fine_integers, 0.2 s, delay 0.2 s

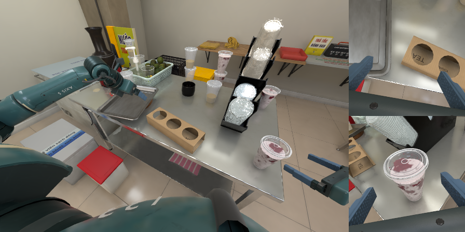R 443 -324 166, 72 55 -41, 61 -80 0, 110. L 536 367 251, 59 -9 -80, -17 -99 -1, 110. Base. Head 18 42. Camera 108 26 574, 71 23 -67, 31 -95 0
44288,-32426,16610,-22616,-7665,-14569,11000,53569,36679,25085,29346,-2491,9669,11000,0,0,0,3152,7346

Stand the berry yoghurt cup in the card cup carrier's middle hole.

49055,-28745,12207,-22346,-7449,-14976,11000,53594,36678,25051,29345,-2492,9664,11000,2,0,0,3145,7345
